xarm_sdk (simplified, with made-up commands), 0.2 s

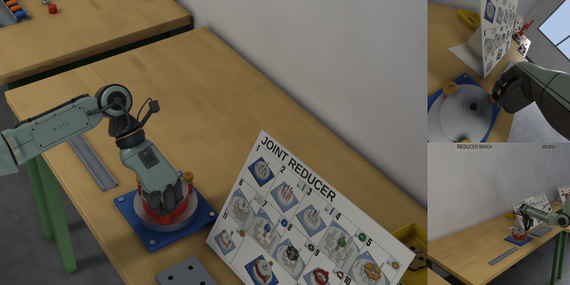R 551 128 914, 0 0 -100, 63 -78 0, 0, tips 8 55 142, 31 72 150, 7 63 146, -13 52 68. Base. Camera 617 -888 1975, 4 75 -66, 100 -5 0
arm.set_servo_cartesian([551.0, 127.8, 914.3, -179.9, -0.1, 39.2])
arm.set_gripper_position(0)
arm.move_thumb(8.1, 54.9, 141.8)
arm.move_index(31.4, 71.7, 149.8)
arm.move_middle(6.7, 62.8, 146.5)
arm.move_ring(-13.3, 51.5, 68.0)
base.move(0.0, 0.0, 0.0)

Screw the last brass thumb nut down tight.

arm.set_servo_cartesian([555.1, 133.2, 912.9, -179.5, -0.1, 39.3])
arm.set_gripper_position(106)
arm.move_thumb(17.1, 35.9, 147.8)
arm.move_index(31.4, 78.7, 149.8)
arm.move_middle(7.7, 78.8, 149.5)
arm.move_ring(-13.3, 50.5, 74.0)
